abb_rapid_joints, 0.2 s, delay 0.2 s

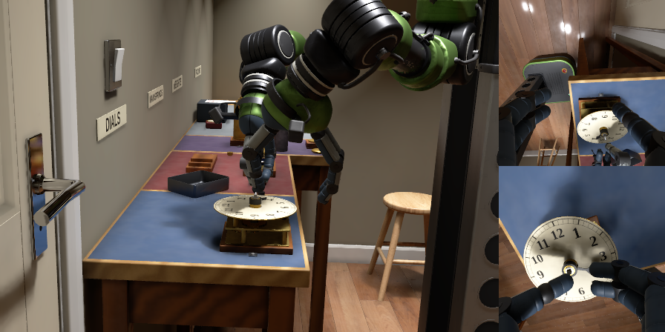R joints -54 12 81 17 -55 156, 368 223 95, -2 3 -100, -29 -96 -2, 17, tips 0 -18 129, 12 16 130, -12 16 130. L joints 54 -11 113 43 -93 125, 328 405 142, -1 -24 -97, 98 -19 3, 74, tips 0 46 146, 12 -45 147, -12 -46 146. Torso joints 816. Base. Camera 417 1187 349, -4 -97 -23, -100 3 3
T_ROB_R: MoveAbsJ [-53.7,11.6,81.2,17.1,-54.6,156.0], vmax, fine, tool0;
T_ROB_R: g_MoveTo 16.8;
T_ROB_R: Set_thumb [0.0,-17.7,128.8];
T_ROB_R: Set_index [11.5,16.2,130.3];
T_ROB_R: Set_middle [-11.5,16.3,130.4];
T_ROB_L: MoveAbsJ [54.3,-11.0,113.0,43.3,-92.5,125.1], vmax, fine, tool0;
T_ROB_L: g_MoveTo 74.3;
T_ROB_L: Set_thumb [0.0,46.2,146.0];
T_ROB_L: Set_index [11.5,-44.7,146.7];
T_ROB_L: Set_middle [-11.5,-45.7,146.4];
Set_torso [815.9];
Set_base [0.0,0.0,0.0];

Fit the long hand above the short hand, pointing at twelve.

T_ROB_R: MoveAbsJ [-40.2,0.5,94.3,36.8,-77.4,114.6], vmax, fine, tool0;
T_ROB_R: g_MoveTo 14.9;
T_ROB_R: Set_thumb [0.0,-17.4,129.2];
T_ROB_R: Set_index [11.5,16.5,130.8];
T_ROB_R: Set_middle [-11.5,16.0,130.9];
T_ROB_L: MoveAbsJ [54.4,-10.9,112.9,43.3,-92.5,125.1], vmax, fine, tool0;
T_ROB_L: g_MoveTo 73.8;
T_ROB_L: Set_thumb [0.0,46.0,146.0];
T_ROB_L: Set_index [11.5,-44.4,146.7];
T_ROB_L: Set_middle [-11.5,-45.5,146.1];
Set_base [0.0,0.1,0.0];
